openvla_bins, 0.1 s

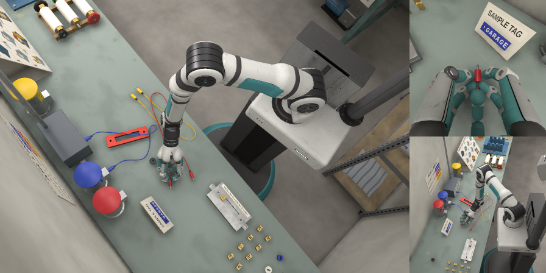R -143 169 1306, -6 93 37, -71 -30 64, 20, tips 0 -24 147, 23 -8 146, 7 7 145, 12 -17 93, -9 -5 145. Base. Camera 1323, 16 -33 -93

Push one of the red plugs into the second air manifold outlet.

129 127 124 128 128 128 9 128 128 128 128 128 128 128 128 128 128 128 128 128 128 128 128 128 128
